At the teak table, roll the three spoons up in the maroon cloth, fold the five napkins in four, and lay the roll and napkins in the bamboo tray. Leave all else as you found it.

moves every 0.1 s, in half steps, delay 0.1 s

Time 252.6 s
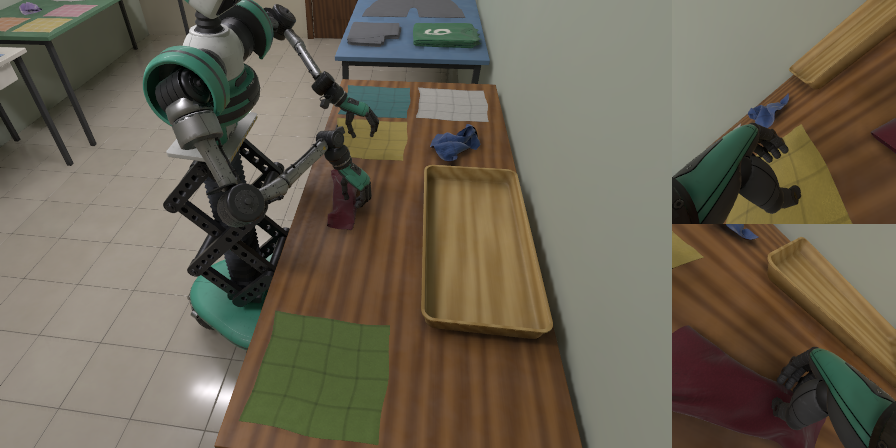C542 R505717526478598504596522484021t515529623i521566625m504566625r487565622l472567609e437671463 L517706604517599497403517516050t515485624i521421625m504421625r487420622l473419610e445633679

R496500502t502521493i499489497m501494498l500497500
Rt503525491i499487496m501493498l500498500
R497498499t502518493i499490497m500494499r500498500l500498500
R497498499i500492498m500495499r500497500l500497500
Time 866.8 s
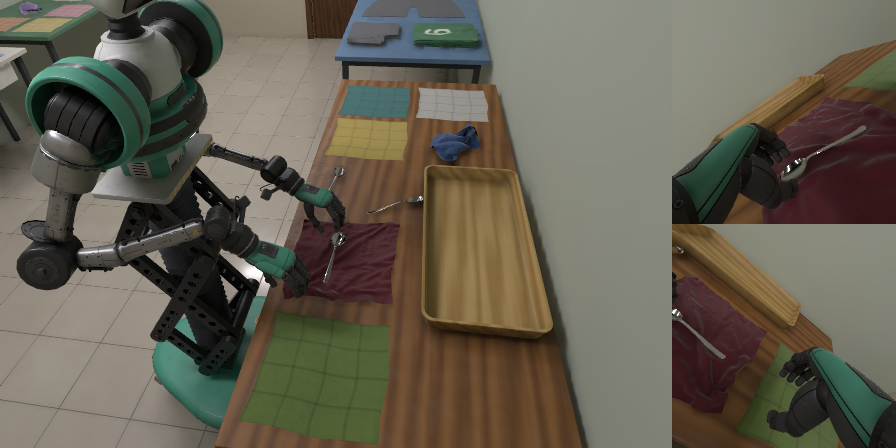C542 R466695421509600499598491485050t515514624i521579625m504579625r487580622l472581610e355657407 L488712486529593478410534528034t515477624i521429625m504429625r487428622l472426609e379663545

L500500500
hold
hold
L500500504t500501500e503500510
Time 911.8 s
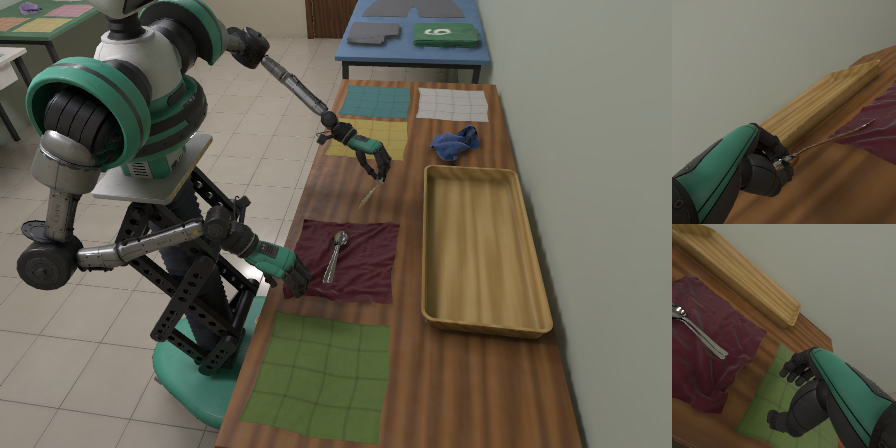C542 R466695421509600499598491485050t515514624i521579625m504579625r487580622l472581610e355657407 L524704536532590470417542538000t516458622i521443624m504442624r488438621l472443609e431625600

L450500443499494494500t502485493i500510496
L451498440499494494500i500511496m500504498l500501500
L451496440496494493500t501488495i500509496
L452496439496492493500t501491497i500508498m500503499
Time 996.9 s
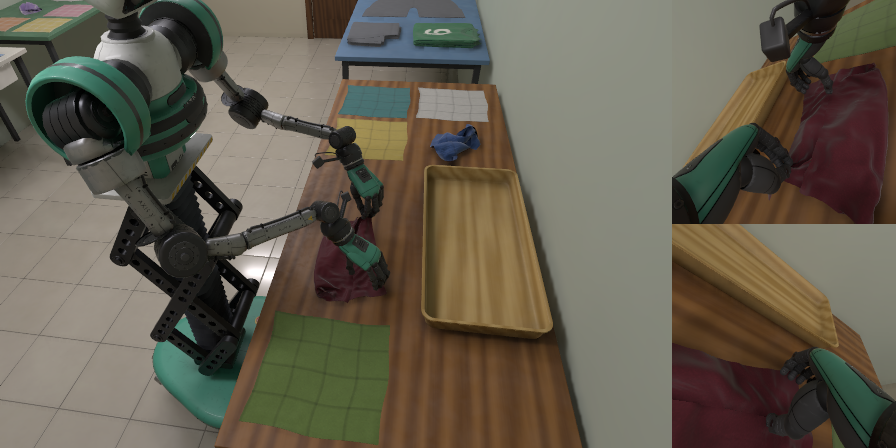C542 R512720447496600501593504465058t515510624i521583625m504583625r487584622l472586610e416660415 L513709497500600500437500577000t514453622i521445625m504444625r487449622l472447610e429659564

R498508501
R500508500
R500506500
R500504500
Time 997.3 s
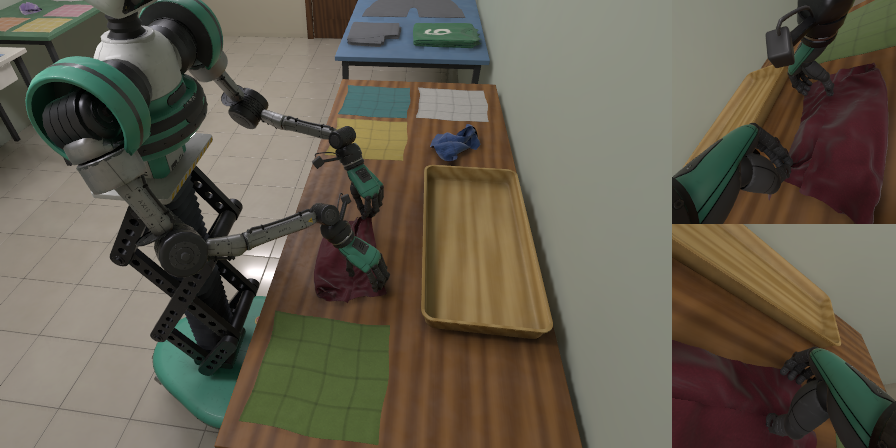C542 R512722447496600501593504465058t515510624i521583625m504583625r487584622l472586610e416660415 L513709497500600500437500577000t514453622i521445625m504444625r487449622l472447610e429659564

R500502500
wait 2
R498500501t500501500i499499500m500499500r500499500l500499500
R496500502t500503500i500497500m500498500r500497500
Rt501506500m500499500r500494500l500494500
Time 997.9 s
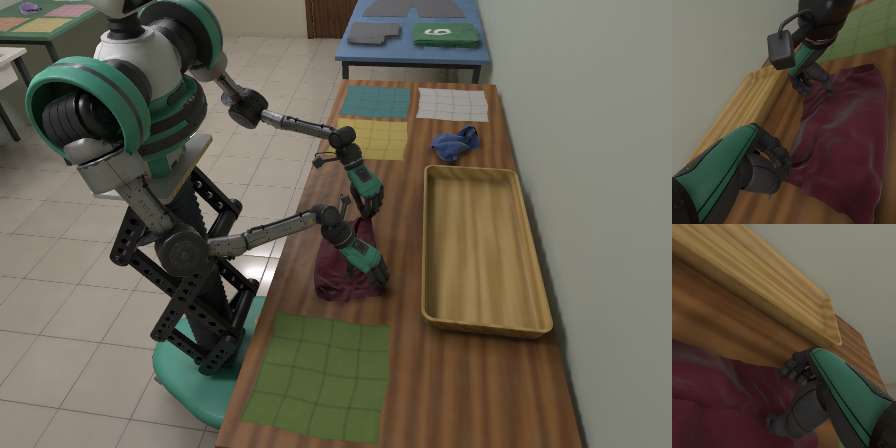C542 R512722448497600501593504465058t515510624i521583625m504583625r487584622l472586610e416660415 L513709497500600500437500577000t514453622i521445625m504444625r487449622l472447610e429659564

R496500500t501514499i500493500m500497500
R496500500t502523496i499488499m500494499r500495500l500495499
R496500500t502525495i499486498m500492499r500496500l500497499
R496500502t501515497i500490499m500493499r500494500l500495500
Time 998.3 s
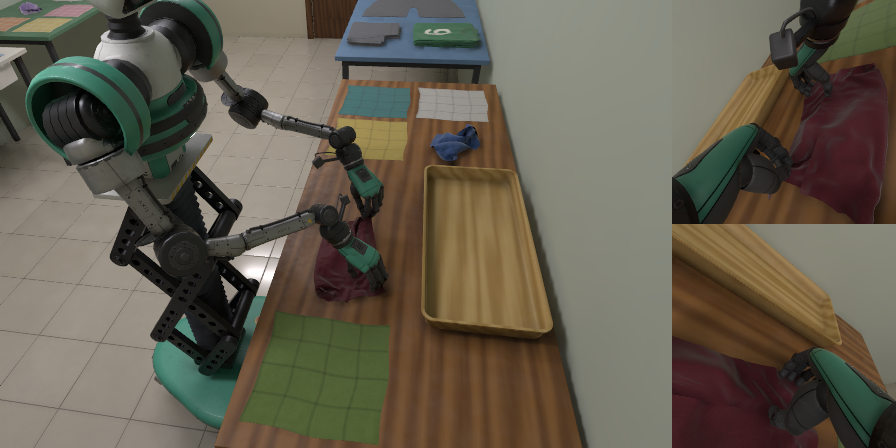C542 R511722448497600501593504465039t516524623i521576625m504580625r487578622l472579610e415661415 L513709497500600500437500577000t514453622i521445625m504444625r487449622l472447610e429659564

R496500502t500504500i500496500m500495500r500494500l500495500
R496500502t499494503i500501501m500498501r500497500l500497500
R496500502501500502500t498487503i500505501m500501501r500501500l500501500
R496500502t498483503i500508501m500503501r500504500l500504500
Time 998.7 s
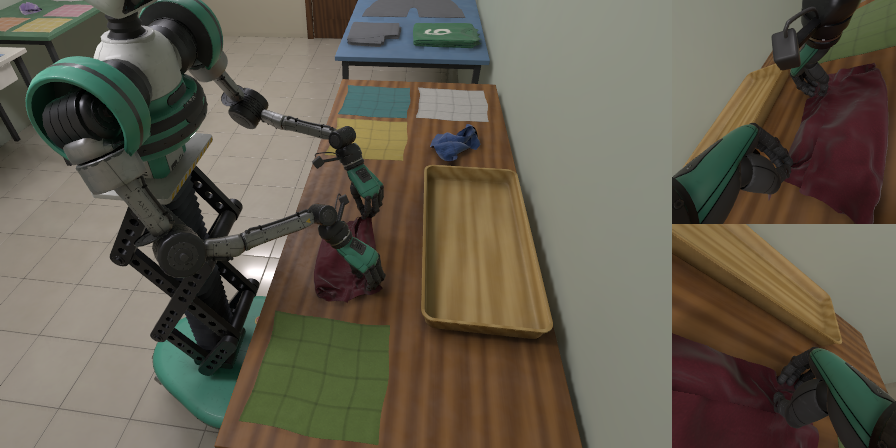C542 R510722448497600501593504465018t517536621i521567624m504573624r487572622l472574609e415661415 L513709497500600500437500577000t514453622i521445625m504444625r487449622l472447610e429659564

R496500502t499488502i500506501m500500501r500502500l500501500
R496500500t500493501i501505501m500500501r500501500l500501500
R496502500t500498501i501502501m500498501r500499500l500498500
hold
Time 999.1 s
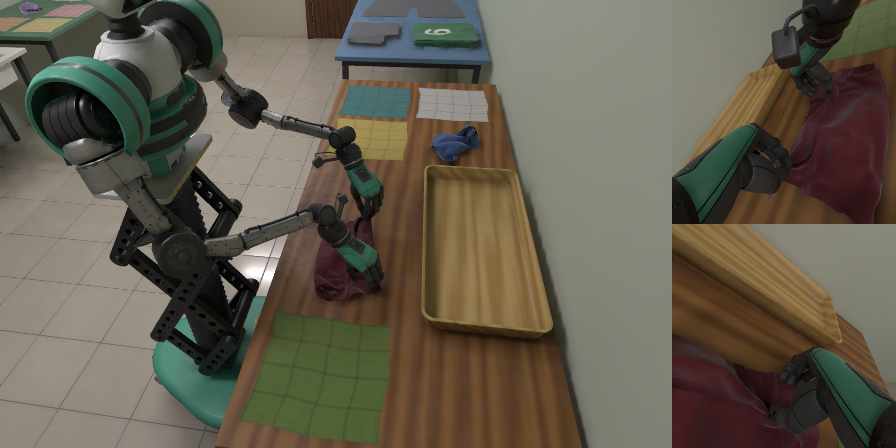C542 R509722448496600502593504465037t515521624i521573625m504574625r487574622l472576609e414661415 L513709497500600500437500577000t514453622i521445625m504444625r487449622l472447610e429659564

R496502502t500502500i500498500m500498500r500498500l500498500
Rt500507499i500496499m500498499r500493500l500494500
R494504501t501513498i499493499m500496499
Rt501518495i499490498m500495498l500495500
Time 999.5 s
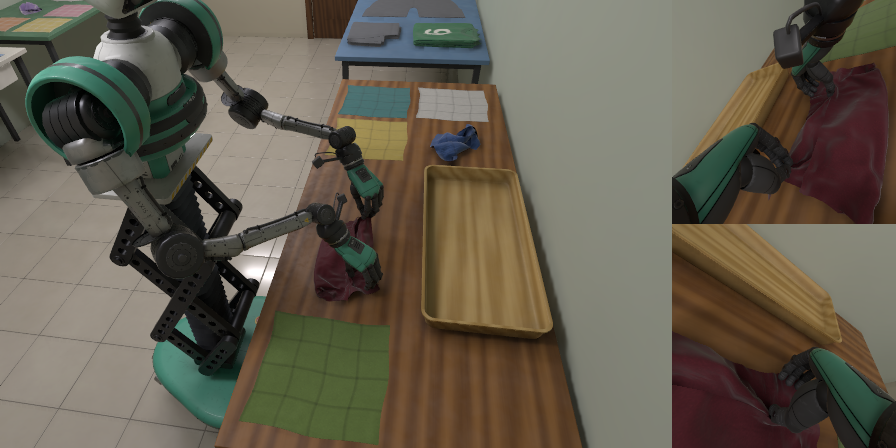C542 R509722449496600501593504465034t515523624i521572625m504572625r487572622l472574609e414661415 L513709497500600500437500577000t514453622i521445625m504444625r487449622l472447610e429659564

R496502500t502519495i499490498m500494499r500497500l500497500
R496502502501500502500t501512496i500492498m500495499r500497500l500497500
R496500502t500504500i500496500r500497500l501496500
R496498502t499497502i500499501r500496500l501496500
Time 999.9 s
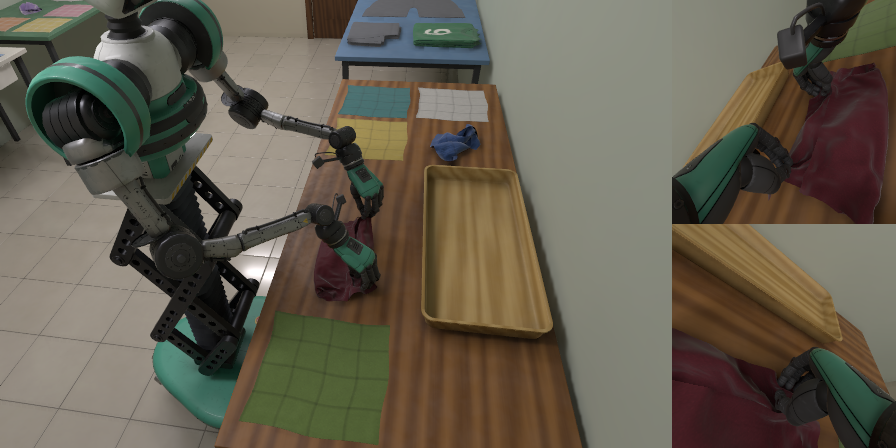C542 R508722449496600502593505465005t517543619i520561623m504565624r487566622l472568609e413661415 L513709497500600500437500577000t514453622i521445625m504444625r487449622l472447610e429659564

R496498502t499494503i500502501m500499501l500496500
Rt499494502r500496500l500497500
Rt499495502l500497500
Rt500495502i501501501
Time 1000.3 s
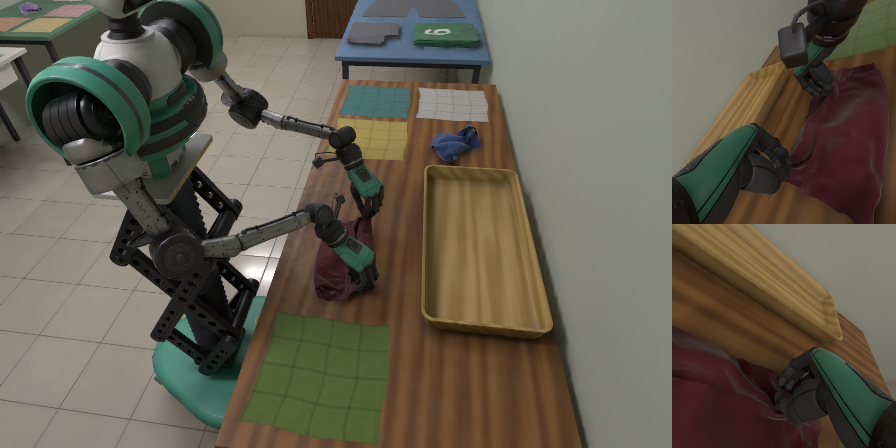C542 R507722449495600502593505465009t516539622i520561624m504564624r487562622l472563609e413661415 L513709497500600500437500577000t514453622i521445625m504444625r487449622l472447610e429659564

Ri501501501r500499500
Rt500497501r500499500
Rr500498500l500499500
hold
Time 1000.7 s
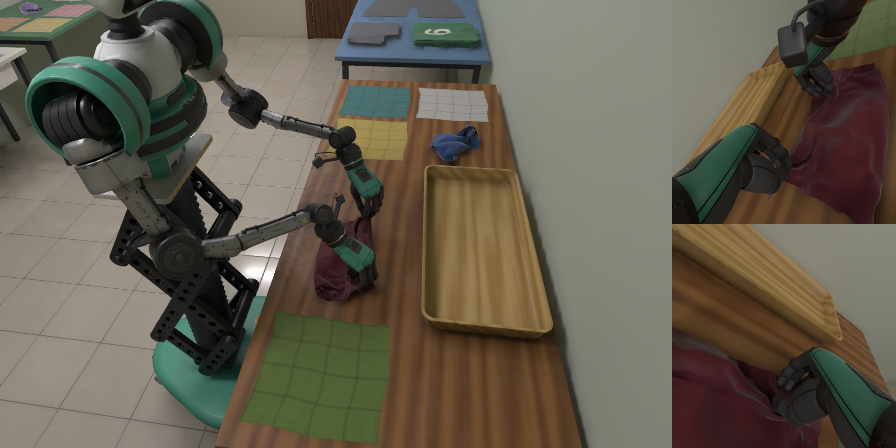C542 R507722449495600502593505465014t515533624i521562625m504564625r487559622l473561609e413661415 L513709497500600500437500577000t514453622i521445625m504444625r487449622l472447610e429659564

hold
Rt500499500
R498502501498500496500i500502500r500501500l500501500
R498502501496500493500t500497501i500503501m500501501r500504500l500504500
R498502501497500490500t500495501i500504501m500503501r500508500l500508500
R498502501497500490500i500504501r500508500
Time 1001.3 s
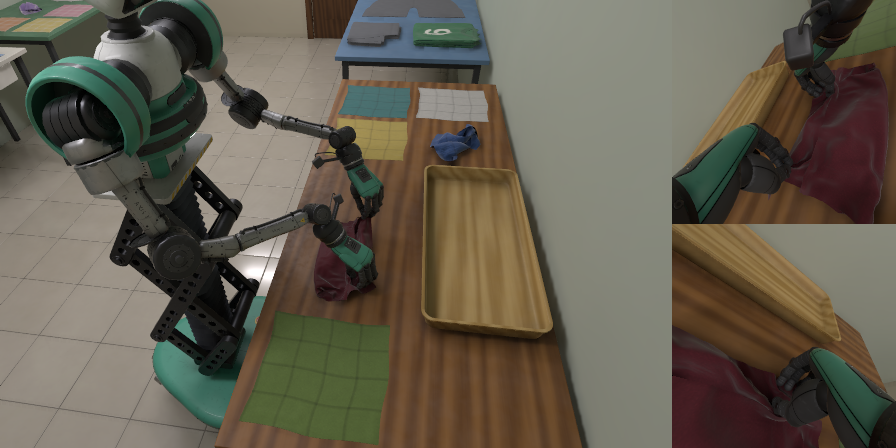C542 R507722449499600500594501465017t515531624i521563625m504564625r487560622l472563609e412662415 L513709497500600500437500577000t514453622i521445625m504444625r487449622l472447610e429659564

R497504499495500491500t500495500
R496506500496500493500t500497500i499500500m500499500r500501500l500501500
R497506499496500493500i500499500r500499500l500499500
R497506499497500495500t500500501i500497500m500497500r500497500l500498500
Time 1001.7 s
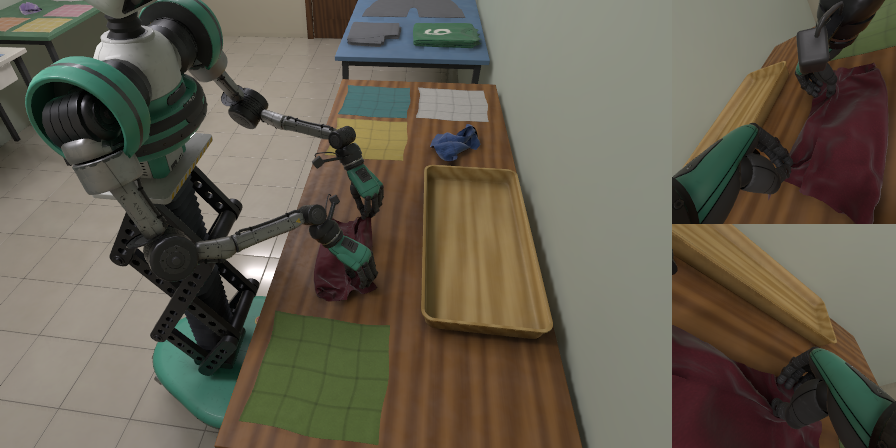C542 R507722449504600498593495465021t515530624i521566625m504566625r487567622l472568609e410662414 L513709497500600500437500577000t514453622i521445625m504444625r487449622l472447610e429659564

R499506498497500495500t500503499i500498499m500499499r500494500l500494500
Rt501510498i500494499m500497499
R501508497497500495500t502518494i500491497m500495498r500495500l500495500
Rt503524491i499487496m500493498
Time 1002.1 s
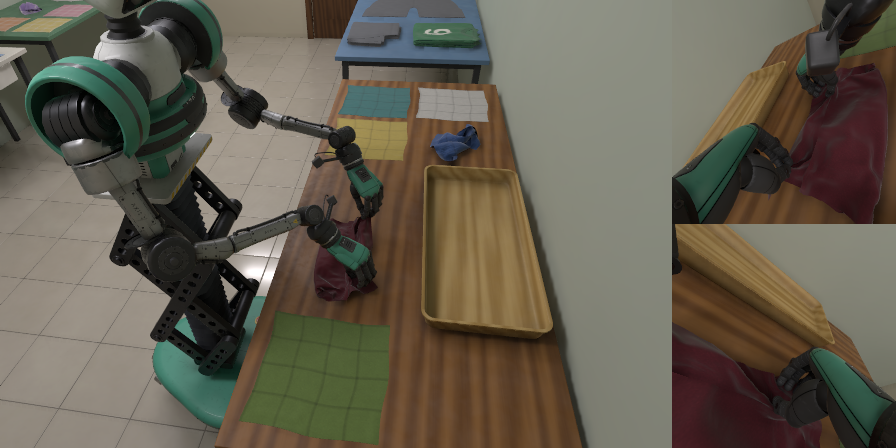C542 R507722449507600497593492465011t515536623i521561625m504563625r487561622l472563609e409663414 L513709498500600500437500577000t514453622i521445625m504444625r487449622l472447610e429659564

R502504499499500494500t502519492m500494498l500498500
R502500499499500494500i499492497m500496499r500498500l500498500
R499500498497500495500t502510496i500490497m500497499r500498500l500498500
R499500498497500495500r500497500l500498500
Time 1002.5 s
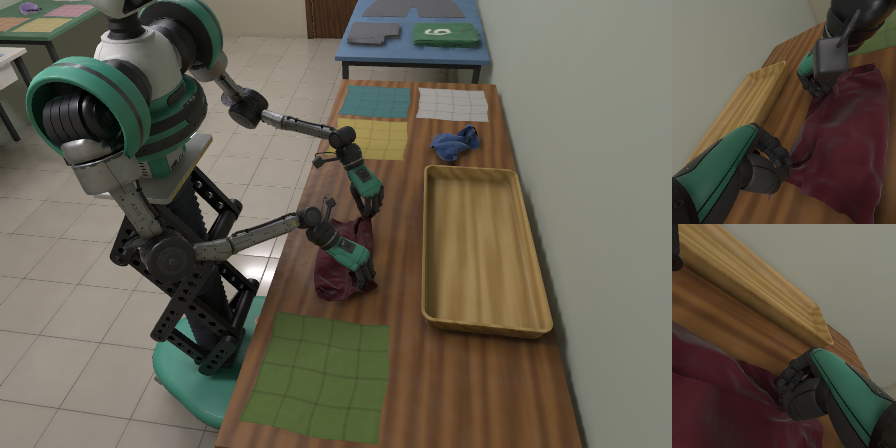C542 R508723449512599496593488465000t515551617i520557624m504557623r487558622l472560609e408663414 L513709497500600500437500577000t514453622i521445625m504444625r487449622l472447610e429659564

R500500500497500495500t503508497i500490497m500497499l500498500
R500500500497500495500t503509496m500496499r500497500l500497500
R500502500499500494500i499489496
R500502500499500494500t503509496m501496499
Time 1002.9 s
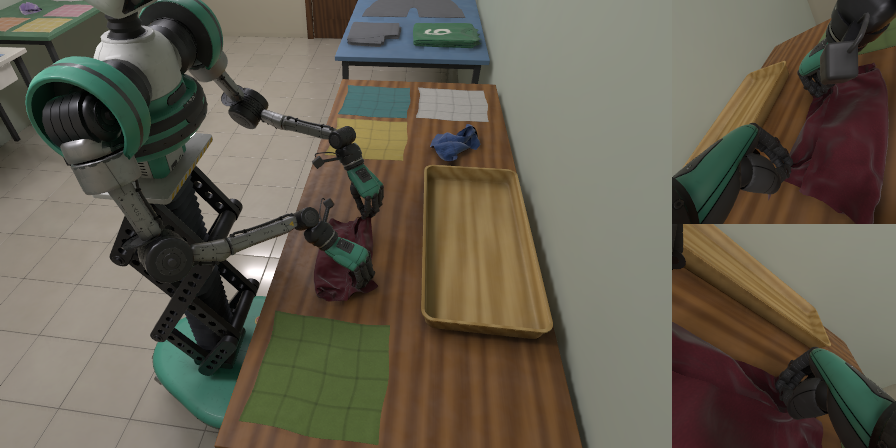C542 R508723449515599494592484465000t515552618i521556624m504556623r487555622l472557609e407663414 L513709497500600500437500577000t514453622i521445625m504444625r487449622l472447610e429659564

R500502500497500495500t503510496m501496499r500499500l500499500
R500500500497500495500t501487506i500501501m500502502r500497500l500498500
Rt501490506i500498501m500499502r500494500l500495500
Rm500498502l501495500
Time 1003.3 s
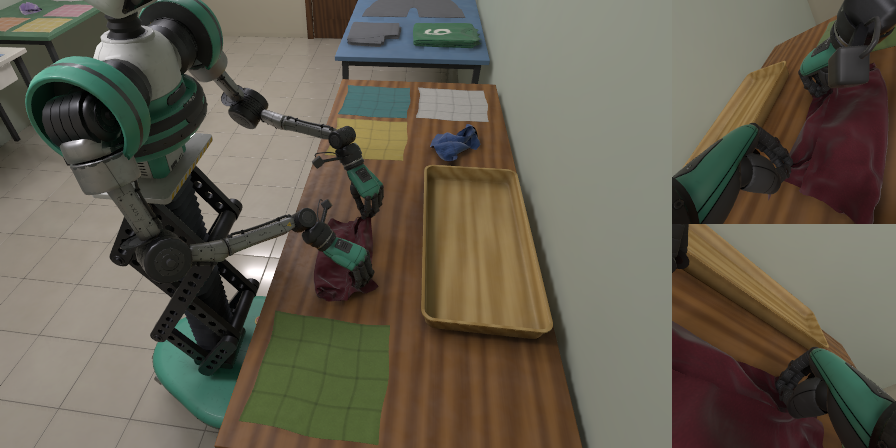C542 R508723449519598493592480466000t514549620i521557625m504556624r487553622l472555609e406664414 L513709497500600500437500577000t514453622i521445625m504444625r487449622l472447610e429659564

R500502500t500496503i500495500m500496501r500495500l501495500
Rt501498503i500494500m500495500
Rt501500502i500493499m500494499
Rt501501501i500492498m500493499
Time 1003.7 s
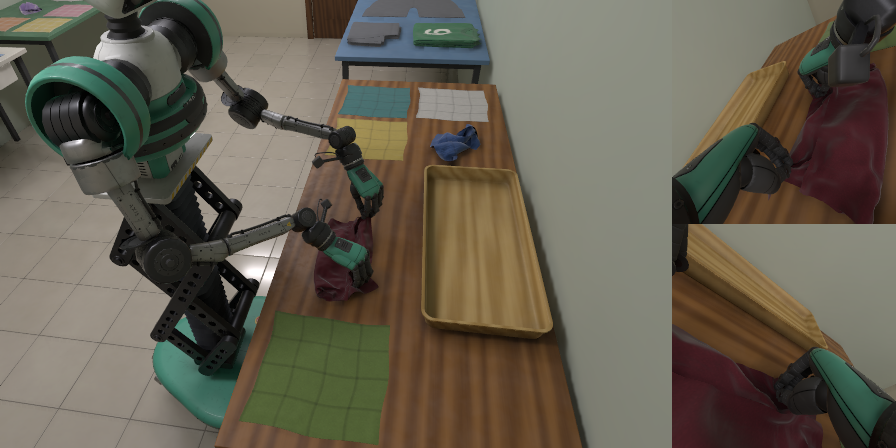C542 R508722449520598493592479466000t514546624i521555627m504553626r487547622l473550609e406663414 L513709497500600500437500577000t514453622i521445625m504444625r487449622l472447610e429659564

Rt501503498i499491497m500496498
Rt502514493i498486494m501493496
Rt504525488i497481492m501491495
Rt504526487i498481492m501491495
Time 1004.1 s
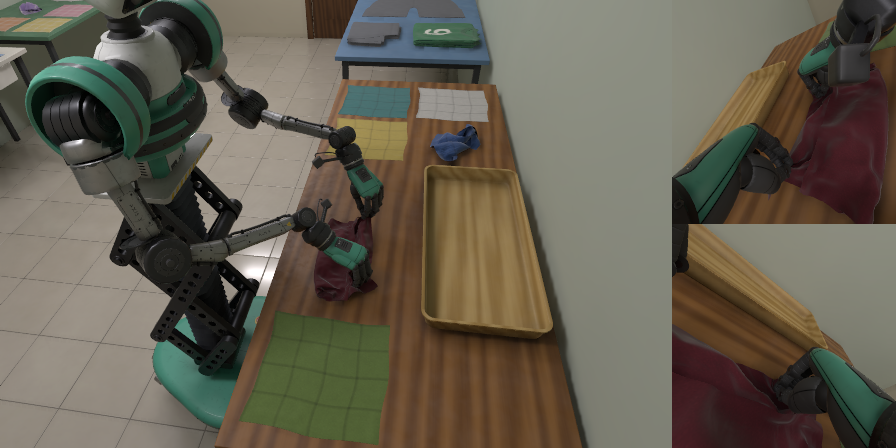C542 R508722449520598493592479466000t514547623i521552626m504550625r487547622l473549609e406664414 L513709497500600500437500577000t514453622i521445625m504444625r487449622l472447610e429659564

Ri497482492
hold
Rt505522489
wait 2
R499504498
R499500498
R499498498501498502500
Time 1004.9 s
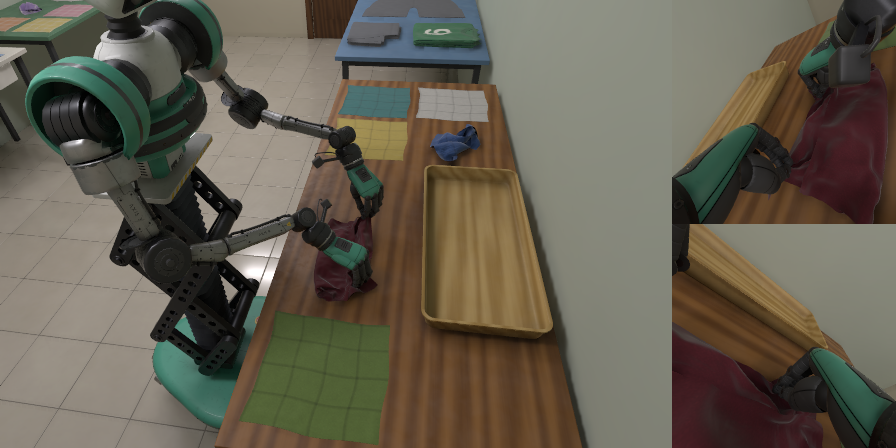C542 R508722449520598493592479466000t513550622i522550625m504551625r487547622l473549609e406664414 L513709498500600500437500577000t514453622i521445625m504444625r487449622l472447610e429659564

R500496500
R502494499501496502500
R502492499
R502492499
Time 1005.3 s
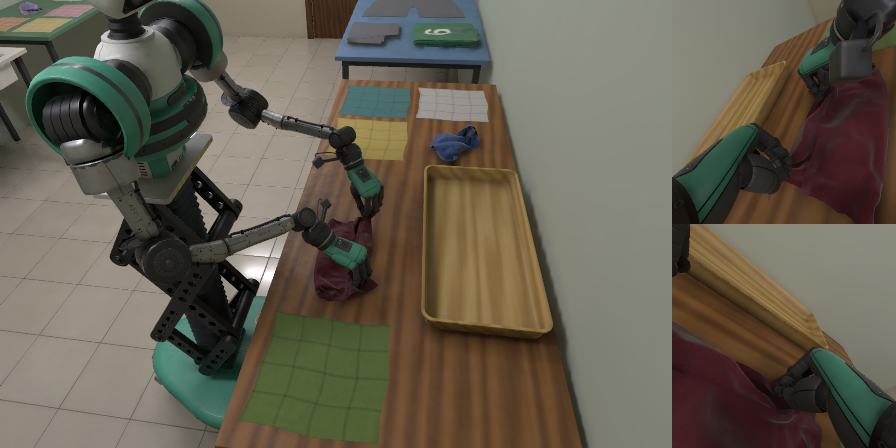C542 R508722449519598493592480467000t513551622i522550625m504551626r487547622l473549609e406663413 L513709497500600500437500577000t514453622i521445625m504444625r487449622l472447610e429659564

R500492500500498500500
R500490500501494502500
R499486498500490504500
R498484496500488504500
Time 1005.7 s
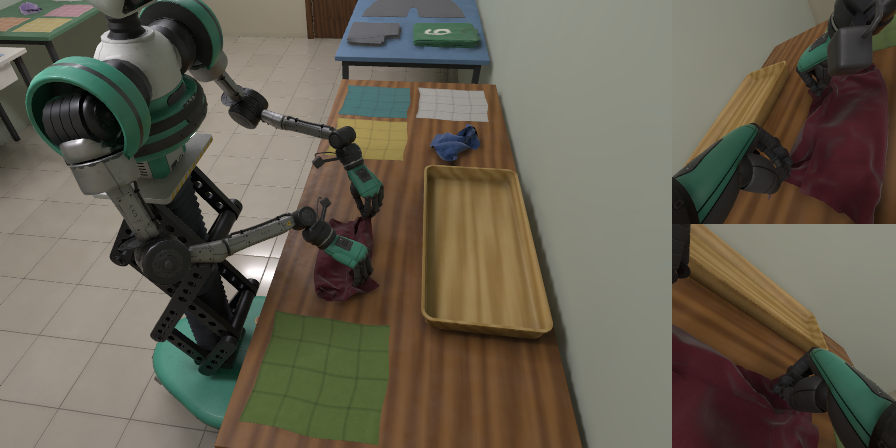C542 R508720449518598494593481469000t513550622i522550625m504551626r487547622l473549609e406663412 L513709497500600500437500577000t514453622i521445625m504444625r487449622l472447610e429659564

R498484496502488504500
R498486496502488504500
R498486496502488504500t503504498i499494498m500496498r500502500
R499486498500488504500t503503498i499495498r500504500l500504500
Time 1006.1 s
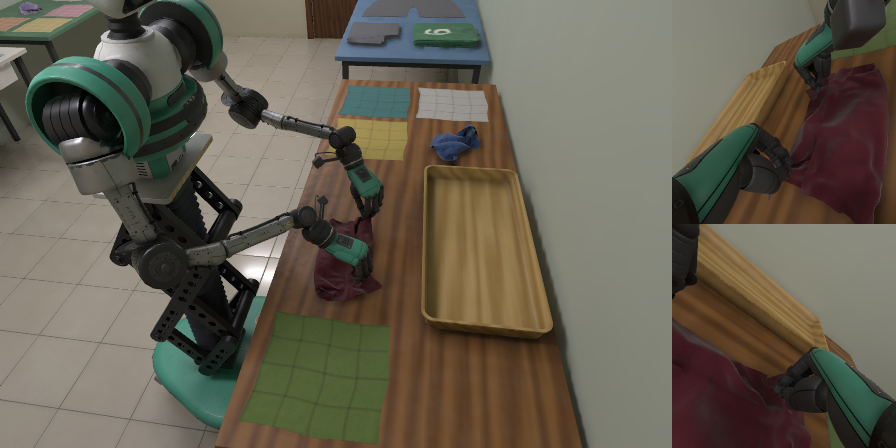C542 R508717448516599496596484477000t513550622i522550625m504551626r487547622l473549609e406662408 L513709497500600500437500577000t514453622i521445625m504444625r487449622l472447610e429659564

R498486496500488504500t502499499i500497499m500498499
R499486498500488504500t501496500i500499500m500499500
R496486497502488504500t501496500i501501500m499500500e506488477
Re506490481
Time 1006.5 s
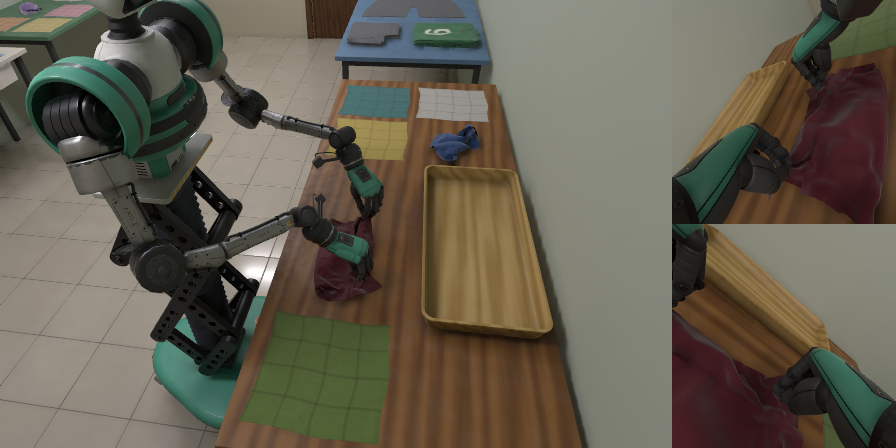C542 R507715447513599497598487485000t513547622i522550626m503551626r487550622l473553609e407661405 L513709497500600500437500577000t514453622i521445625m504444625r487449622l472447610e429659564

R499494498t501500500i500499500
Ri500499500
hold
R500500500t500499500
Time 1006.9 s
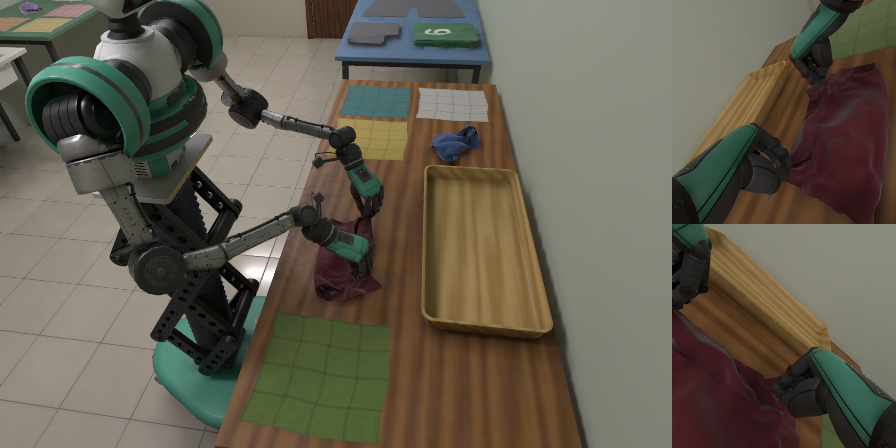C542 R507713447512599499598488488000t513547622i523551626m502551626r487551622l473553609e408659402 L513709497500600500437500577000t514453622i521445625m504444625r487449622l472447610e429659564

Ri501499500
R500500500501500502500t500495500i500502500m500503500r500503500l500502500
R500500500499500503500t500492501i500505501m500505501r500504500l500504500
R503500501500500504500t500485501i501510501m500511501r500508499l499509500
R503502501501500506500t501492501i501508501m501505500r500505500l500504500
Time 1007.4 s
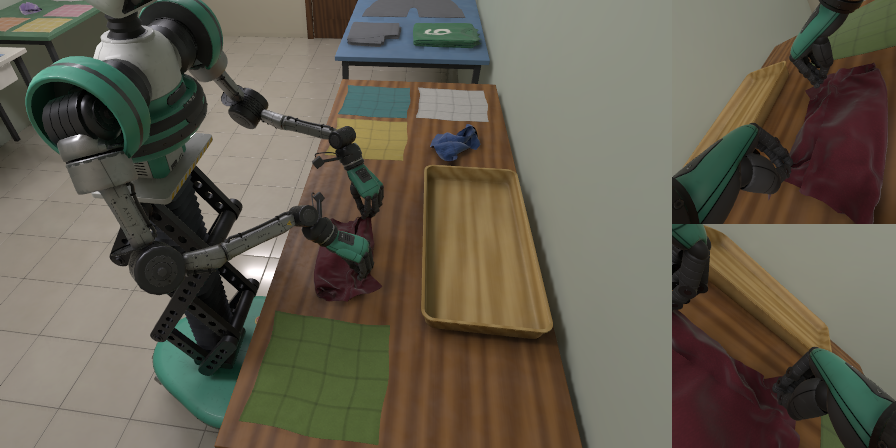C542 R507713447512599499599488488000t512543622i523550626m502553626r487553622l473555609e408659402 L513709497500600500437500577000t514453622i521445625m504444625r487449622l472447610e429659564

R503502501501500506500t501491501i501512501m501507500r500508500l500507500
R503502501499500507500t501498501i500509501m501501500r500503500l500502500
R503502501500500509500t501493501i500512500m500507500r500508500l500508500
R503502501503500510500t501498501i498504499m500502500r500503500l500503500
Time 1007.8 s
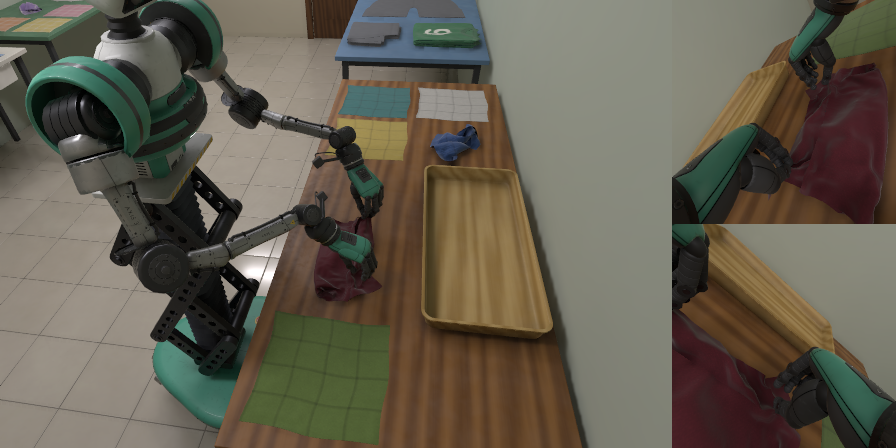C542 R508714448507600499599493488013t514532623i523560627m503561626r487561622l472562609e410659403 L513709497500600500437500577000t514453622i521445625m504444625r487449622l472447610e429659564

R503502501503500510500t501493500i498506498m500507499r500507500l500508500
R504502500500500509500t500498500i499501498m500502499r500502500l500502500
R504502500499500507500t501494500i499506499m501507499r500507500l500507500
R503504501501500506500t501498501i500502500m501502500r500503500l500502500
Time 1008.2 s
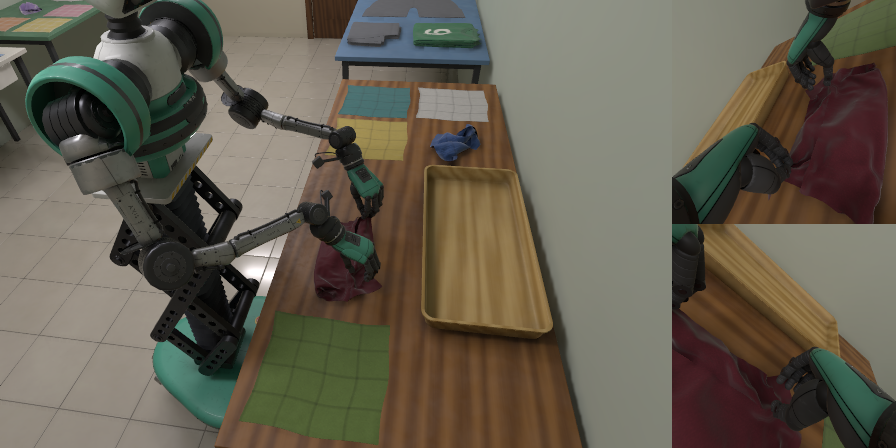C542 R508714448501600500599499488025t514527624i521567626m503567625r487567622l472569609e412658404 L513709497500600500437500577000t514453622i521445625m504444625r487449622l472447610e429659564

R503504501501500506500t501493500i499507500m500507500r500508500l500507500
R503504501501500506500t500496500i500504500m500503500r500503500l500504500
Rt500492500i500508500m500508500r500508500l500509500
R500504500t500492500i500508500m500508500r500507500l500508500
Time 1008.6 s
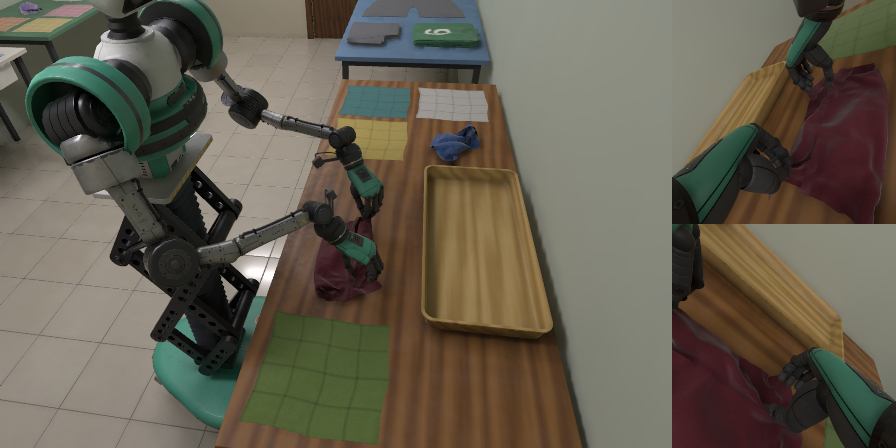C542 R509715448496600500599504488036t515521624i521573625m504573625r487574622l472575609e414658405 L513709497500600500437500577000t514453622i521445625m504444625r487449622l472447610e429659564

R500506500501500502500
R500510500
R500512500
R498516501
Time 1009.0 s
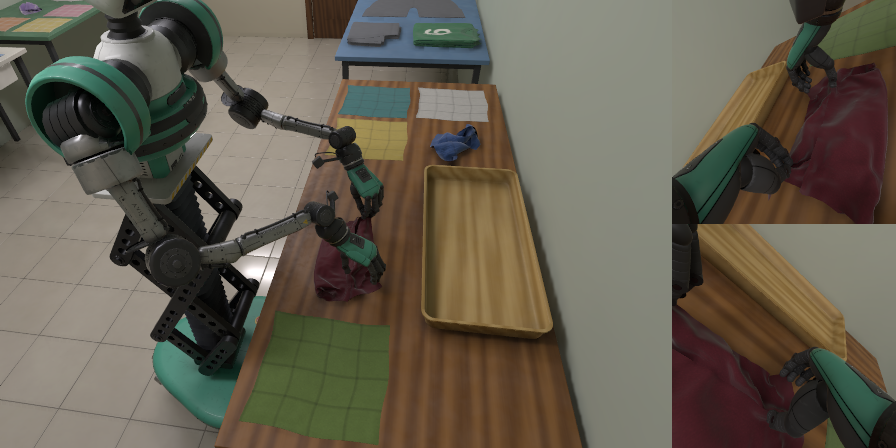C542 R509717448495600501599505488051t515514624i521580625m504580625r487580622l472583610e415658406 L513709497500600500437500577000t514453622i521445625m504444625r487449622l472447610e429659564

R498518501
R500516500
R500514500
R499512498
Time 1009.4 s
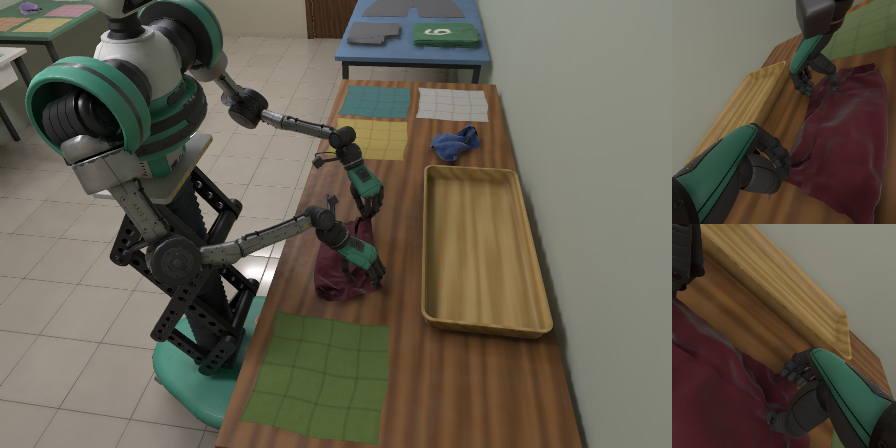C542 R509720448495600501599505488052t515513624i521580625m504580625r487580622l472583610e415658407 L513709497500600500437500577000t514453622i521445625m504444625r487449622l472447610e429659564

R500508500
R500504500
hold
hold
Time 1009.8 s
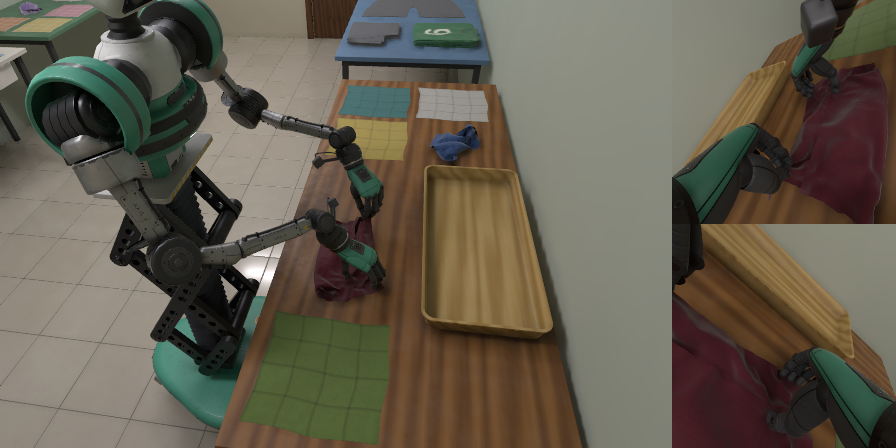C542 R509722448495600501599505488052t515513624i521580625m504580625r487580622l472583610e415658407 L513709497500600500437500577000t514453622i521445625m504444625r487449622l472447610e429659564

R500502500
Rt500502500i500499500m500499500r500499500
Rt500504500i500498500r500495500l500494500
R497502499t500509500i500496500m500498500
R496502500t501516498i500492499m500496499r500496500
R494502501t501522495i500488498m500493499r500497500l500497500
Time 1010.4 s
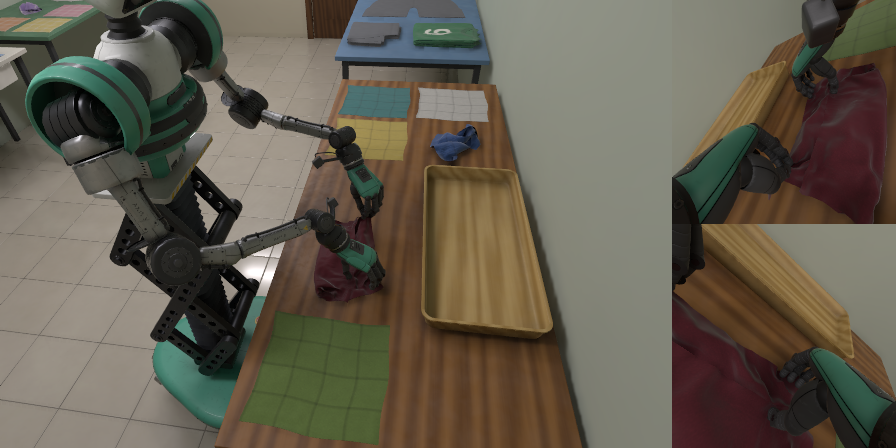C542 R508722448495600501599505488044t515519624i521578625m504579625r487576622l472578610e415658407 L513709497500600500437500577000t514453622i521445625m504444625r487449622l472447610e429659564

R494502501t501519495i500488498m500493499r500496500l500496500
Rt500509498i500493499m500494500r500495500l500495500
R497500499t500500501i500497500m500496500r500494500l500494500
R496500500t499495503i500500501m500498501r500495500l501495500
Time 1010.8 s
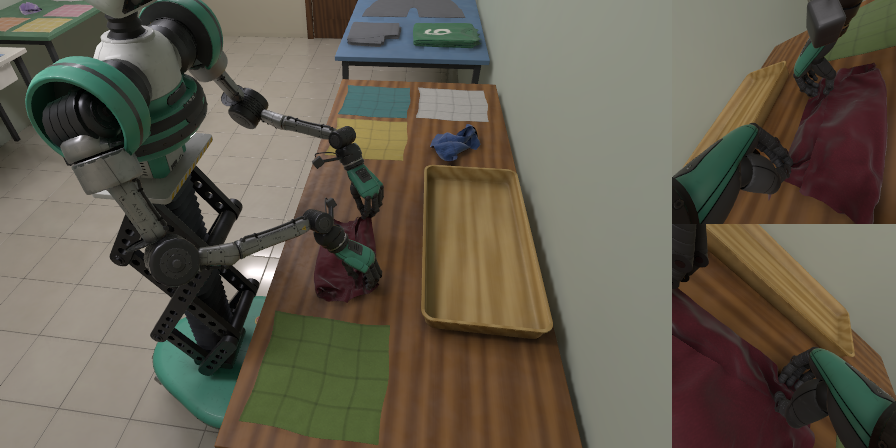C542 R507722448495600501599505488015t516539620i521566623m504571624r487571622l472573610e414659407 L513709497500600500437500577000t514453622i521445625m504444625r487449622l472447610e429659564

R496500500t500494502i500501501r500497500l501498500
R496500500t499492502i500502501r500501500l500501500
R496502500t499490502i500503501r500503500l500503500
R496502500t499493502i500502501r500501500l500501500
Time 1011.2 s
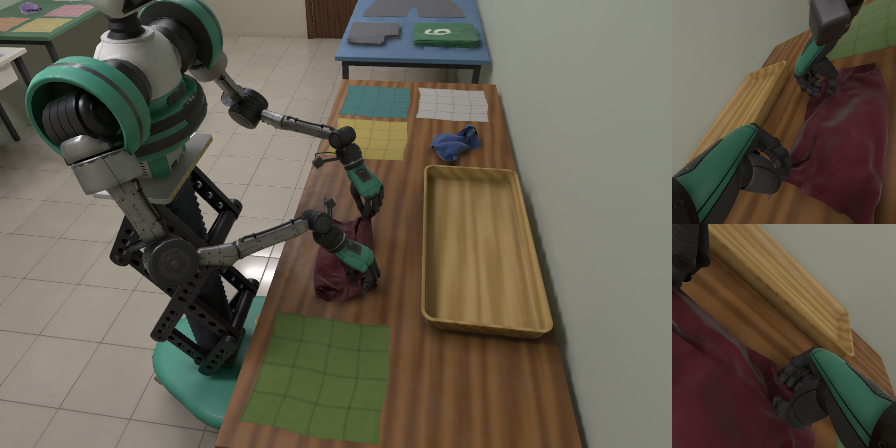C542 R507722448495600501599505488022t515531623i521567625m504570625r487568622l473570610e413659406 L513709497500600500437500577000t514453622i521445625m504444625r487449622l472447610e429659564

R496502500i500502501
R494502501t501503500i500499500r500495500l500495500
Rt501512498i500495499m500498500
R494504501500500500500t502519495i500491498m500495499r500496500
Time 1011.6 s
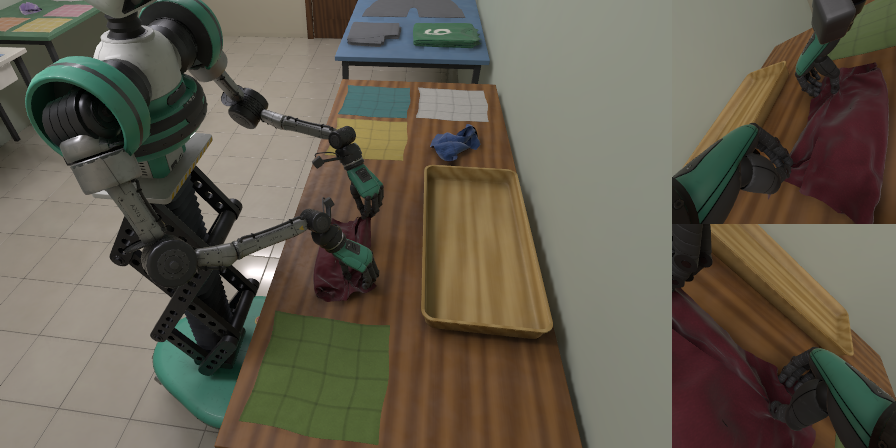C542 R506722448495600501599505488026t515527624i521568625m504570625r487567622l472569610e413659406 L513709497500600500437500577000t514453622i521445625m504444625r487449622l472447610e429659564

R496502500t502520493i500489497m500494498r500498500l500498500
R496502500t501515495i500491498m500494499r500497500l500498500
R496500500r500497500l500497500
R496498502499500498500i500495499m500497500
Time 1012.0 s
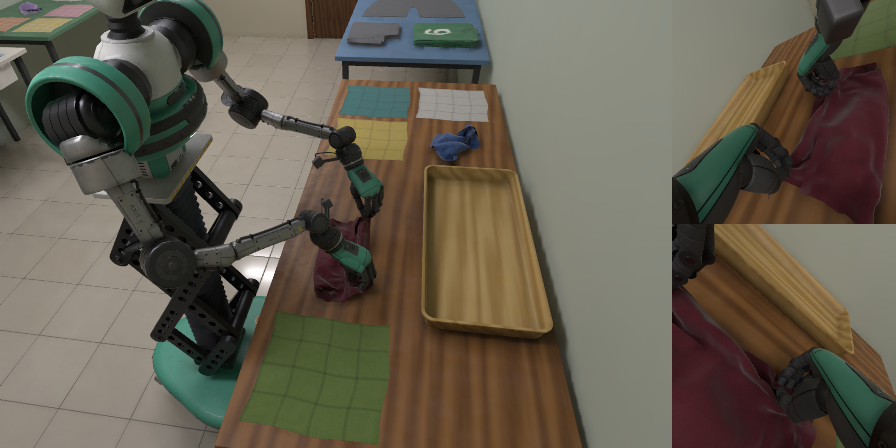C542 R505722448495600501599505488000t517546619i521559623m504563623r487563622l472566610e412659406 L513709497500600500437500577000t514453622i521445625m504444625r487449622l472447610e429659564

R496500502t501506498i499494499m500497500r500497500l500497500
R498500501i499493498m500497500r500497500l500497500
R496500500t501507497i499492498m500497500r500497500l500497500
Rt501508497r500497500l500497500
